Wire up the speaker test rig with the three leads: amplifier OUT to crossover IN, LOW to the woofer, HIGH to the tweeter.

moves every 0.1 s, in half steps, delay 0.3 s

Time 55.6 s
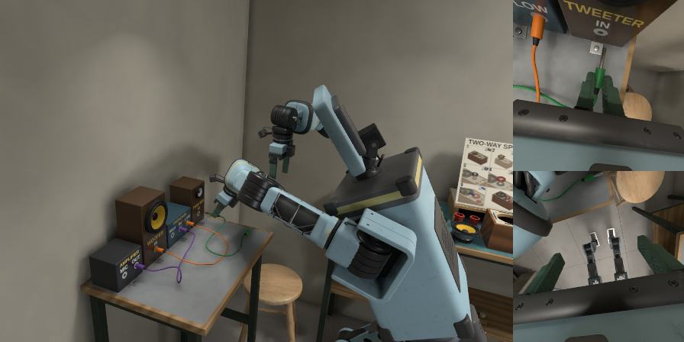C520 R523619553501600500543500590110e574579608 L464672574456588517537501593013e503606491

L485502497
L472504495501500498500
L471504497
L477500502
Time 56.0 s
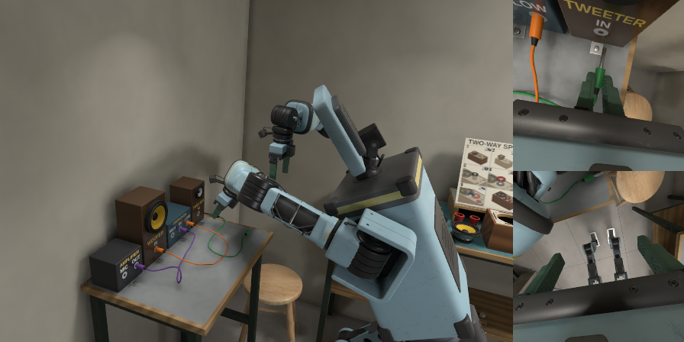C520 R523619553500600500543500590110e574579608 L463672573455588517537501593013e502606491

L484498506
L487500506
L492500504
hold
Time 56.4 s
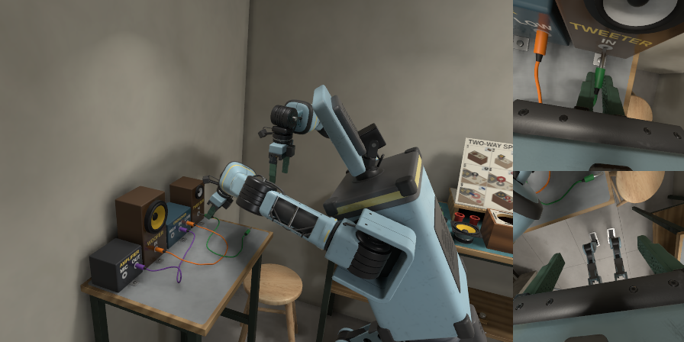C520 R523619553501600500543500590110e574579608 L458673573456588518537500593013e502609491

hold
L500500500
L497500501
L489500505
L483500508
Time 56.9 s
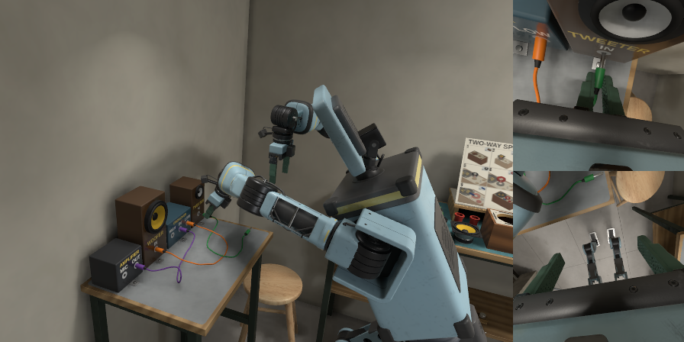C520 R523619553501600500543500590110e574579608 L457673574456588518537500593013e503610492

L476498510
L471498512
L469498513502500504500
L464500514
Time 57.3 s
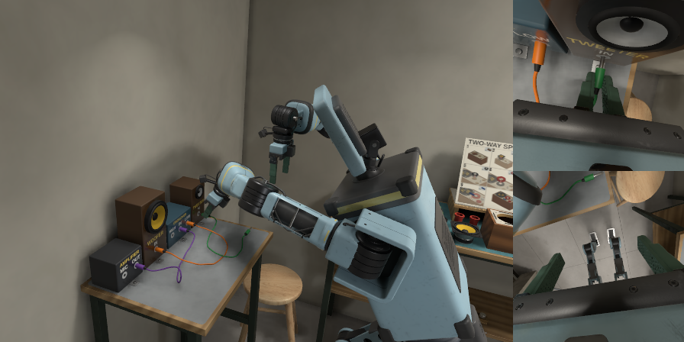C520 R523619552500600500543500590110e574579608 L454673575457589517537500593013e504612494

L468500512
hold
L481498507
hold
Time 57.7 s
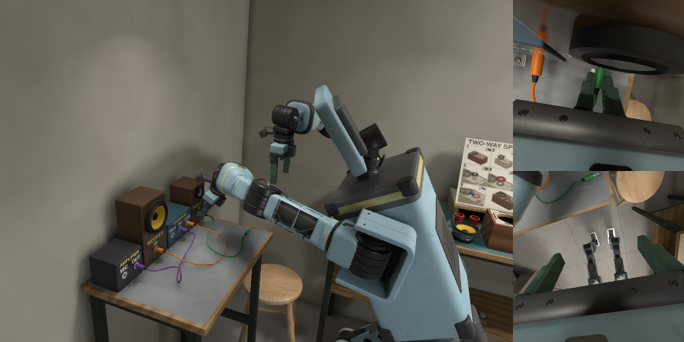C520 R523619552500600500543500590110e574579608 L452673576457589516537500593013e506615497

hold
L491498503e496488492
L500500500e491480484
L503498499
L503498499
hold
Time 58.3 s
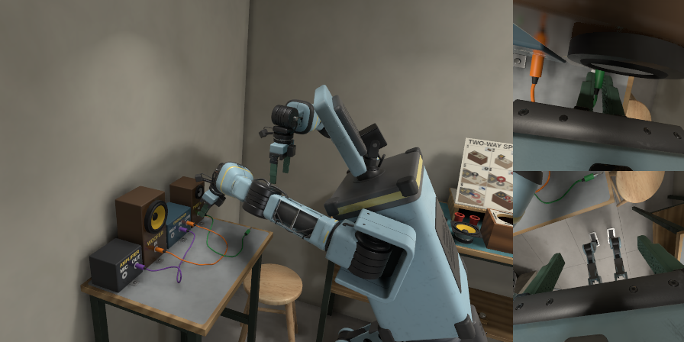C520 R523619552500600500543500590110e574580608 L452673576457589517537500593013e505613497

hold
L503498499500500500519
hold
hold
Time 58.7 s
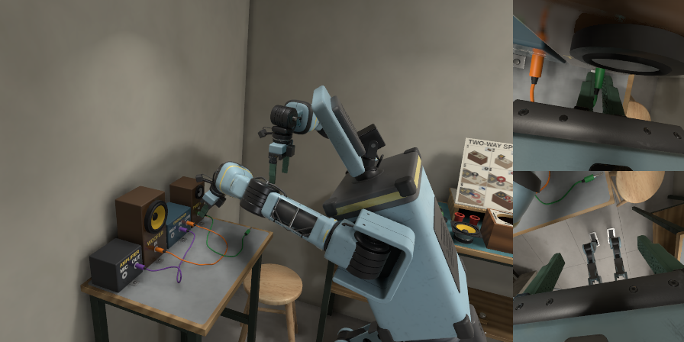C520 R523619553501600500543500590110e574580608 L452673576456588518537500593013e505613496

hold
L498498499
L508482496500502500500
L520464492500506500500
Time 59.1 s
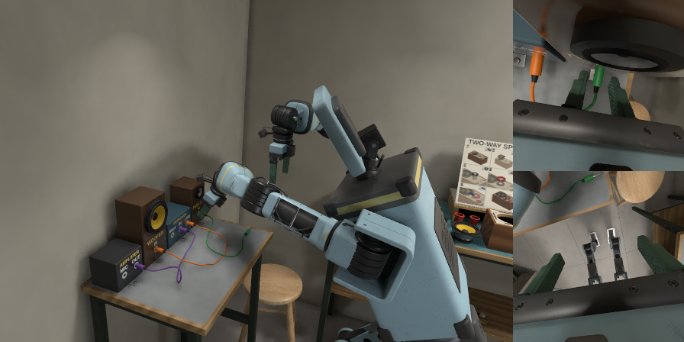C520 R523619553500600500543500590110e574580608 L452672576456588518537500593032e505612496

L531460490500516500500
L537468488500530500500
L537478488500536500500
L535484487498538499500
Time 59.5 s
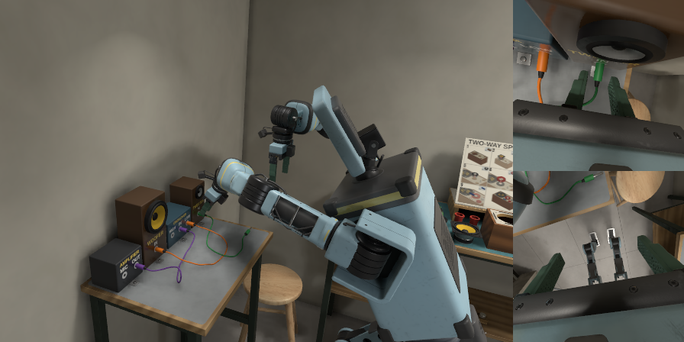C520 R523619553501600500543500590110e574580608 L456666575457588520542500591032e503607491

L536488490498538499500e485482458
L536494490500538500500e483490460
L536496490500538500500e484496463
L534500489500538500500e485502466
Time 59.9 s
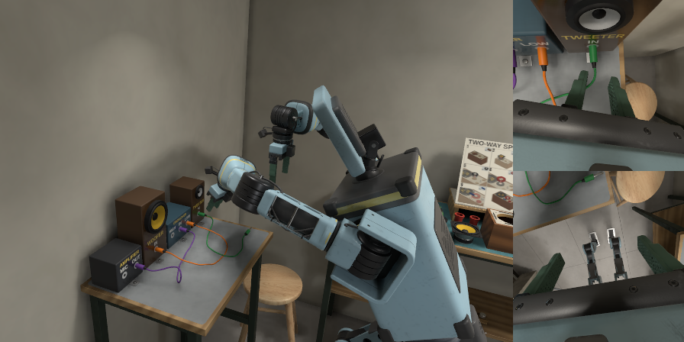C520 R523619553501600500543500590110e574580608 L463662572464588531565500576032e498602481

L534500489500538500500e485506468
L534502489500538500500e486510471
L534504489498538499500e488510471
L534506489498538499500e490512476
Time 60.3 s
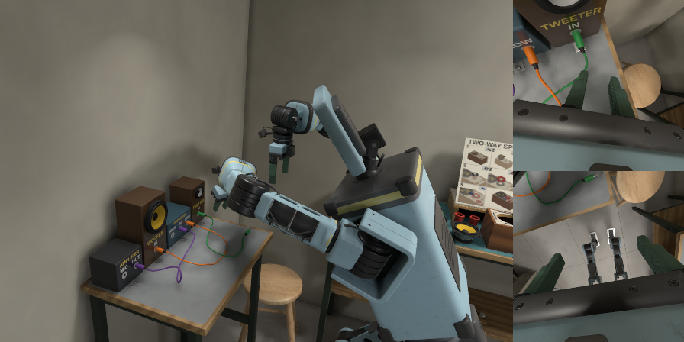C520 R523619553501600500543500590110e574579608 L470662570472588539582500557032e496602475

L534506492500538500500e491512474
L534506489501538498500e490516476
L536508490501538498500e491518482
L534510489500538500500
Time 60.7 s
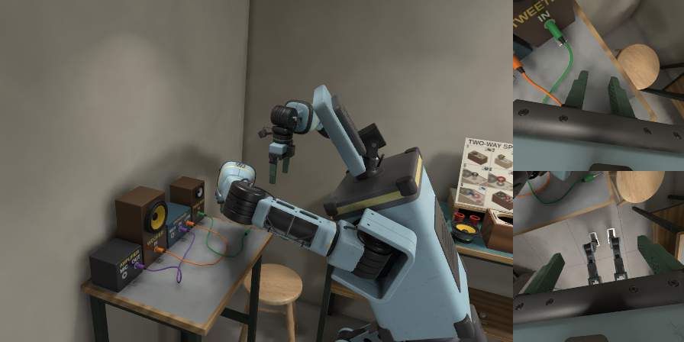C520 R523619553501600500543500590110e574579608 L478663568486588545596501528032e492604467

L536512490500538500500
L534514489500538500500
L534516489500538500500
L534520489499538502500
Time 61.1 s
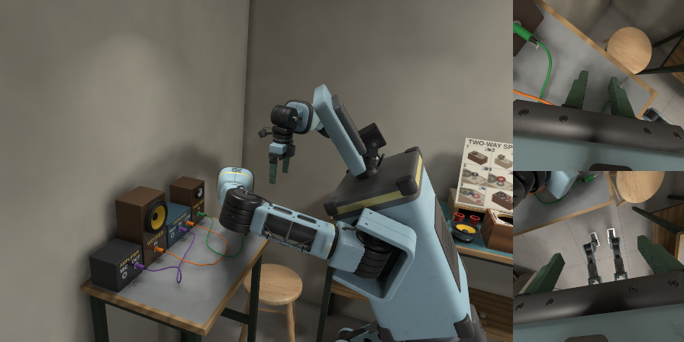C520 R523619553500600500543500590110e574579608 L486665565500588547600500500032e491609464

L533522491500538500500e497522498
L533524491500536500500e497522501
L526522491500528500500e498520503
L518514495500518500500e499514502
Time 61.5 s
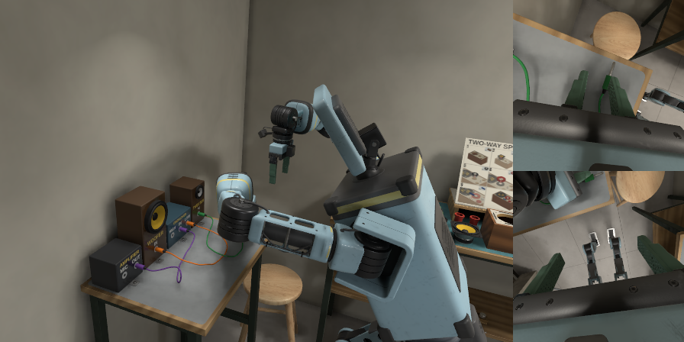C520 R523619553501600500543500590110e574579608 L493669563513588545596500471032e490614462

L508506498500510500500e501502503
Le501500503
L500500500
hold
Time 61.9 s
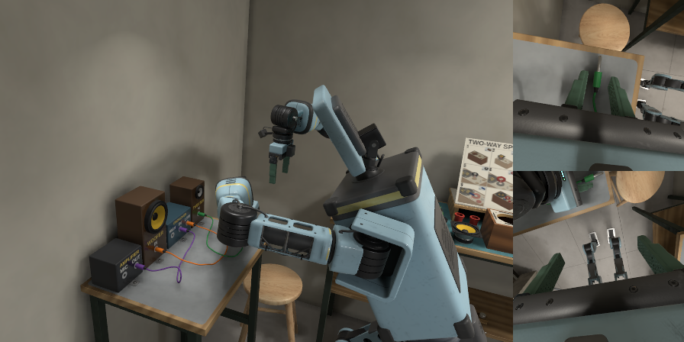C520 R523619553501600500543500590110e574579608 L497672562520588543590500457032e489617463

L500502500500498500500
L499518497500494500500
L499534494500488500500
L499540494500488500500
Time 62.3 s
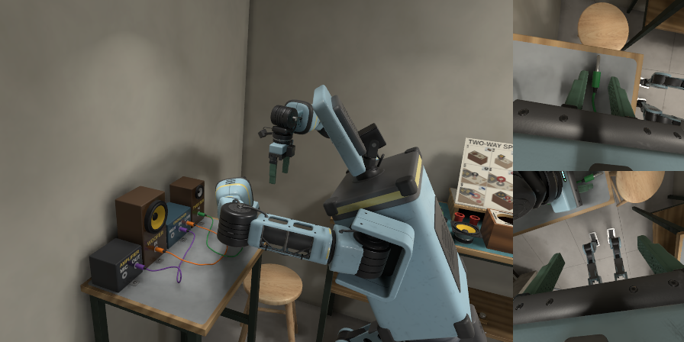C520 R523619553501600500543500590110e574579608 L497672562520588543590500457032e489617463

L499536497500492500500
L500526500
L500516500
L500508500
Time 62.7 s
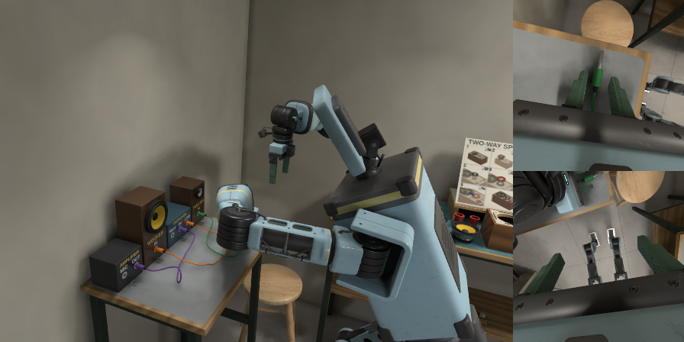C520 R523619553501600500543500590110e574579608 L497680561517588544593500464032e489620461

hold
hold
L500500500500500500468
hold
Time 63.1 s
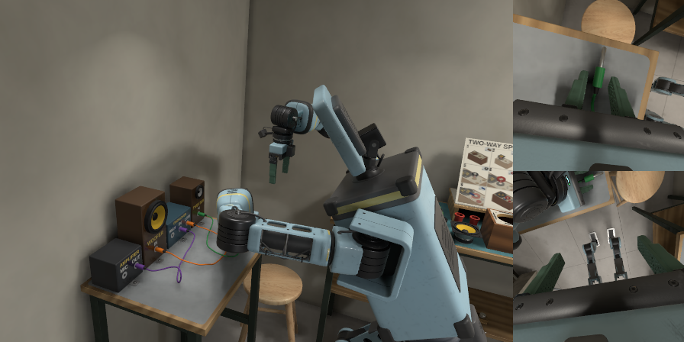C520 R523619553500600500543500590110e574579608 L497682561517588544593500464032e489621462

hold
hold
hold
hold
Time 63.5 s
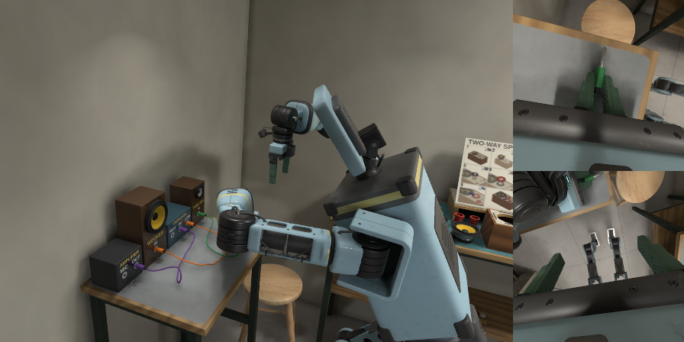C520 R523619553501600500543500590110e574579608 L497682561517588544593500464013e489621462

L500478500
L497456498500496500500
L482446491500484500500e500460486
L467452480500472500500
L459460475500464500500
L460472473498462499500
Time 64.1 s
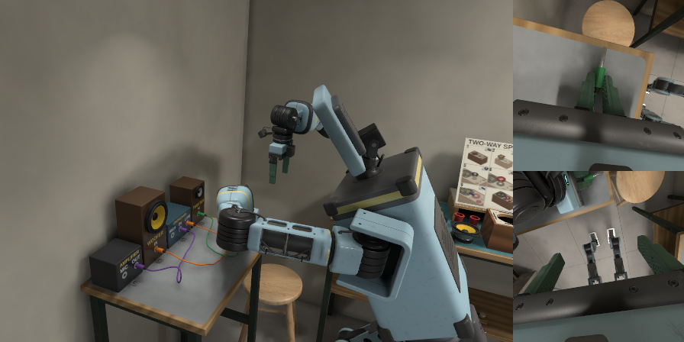C520 R523619553501600500543500590110e574579608 L497678561516588544594500465013e489619461

L457478474498462499500
L457482474500462500500
L457486474500464500500
L459488475500464500500e503478481
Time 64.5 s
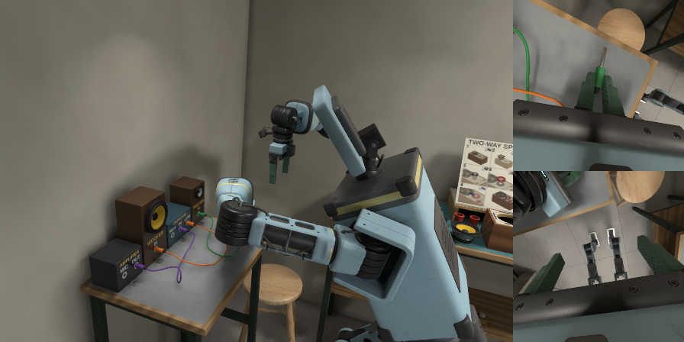C520 R523619552501600500543500590110e574580608 L488669555504588547600500493013e489610453

L459490475500462500500e505476479
L459492475500462500500e504478486
L459494475500462500500
L459494475500462500500
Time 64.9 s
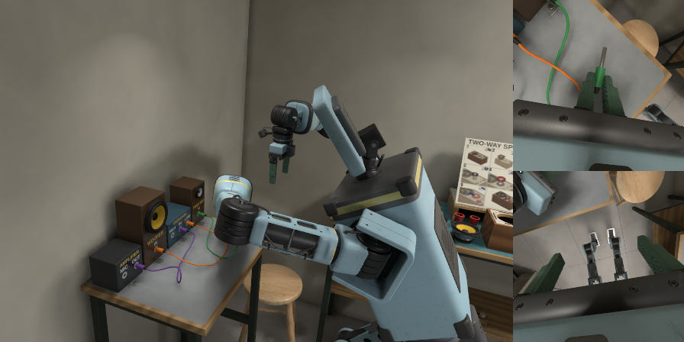C520 R523619552500600500543500590110e574579608 L479665550491588546598500520013e489605449

L460496473500462500500
L458496472500462500500
L457498474500462500500
L459500475500462500500
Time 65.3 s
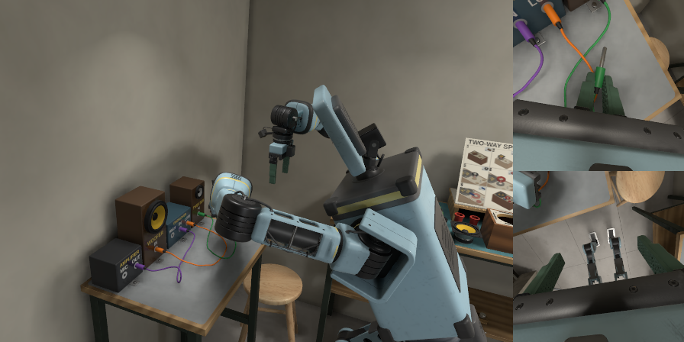C520 R523619553501600500543500590110e574579608 L470664544478588542588500547013e490603446

L459502475499462502500e503488502
L457502474499462502500e503490507
L459506475500464500500e501496506
L460514473500464500500e500500507
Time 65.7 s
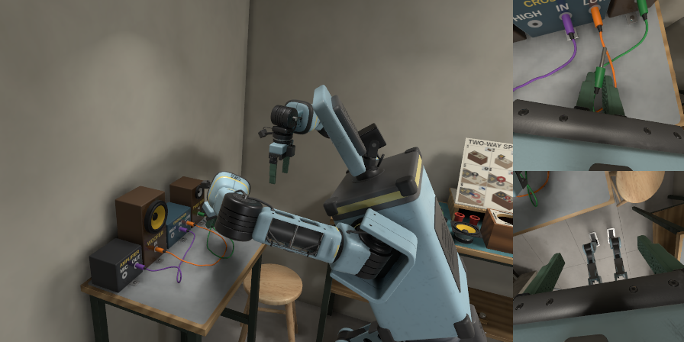C520 R523619553501600500543500590110e574579608 L462664539467588534571500570013e490601446

L461518476502464501500
L463522480500468500500
L472528488500480500500
L482530498500490500500
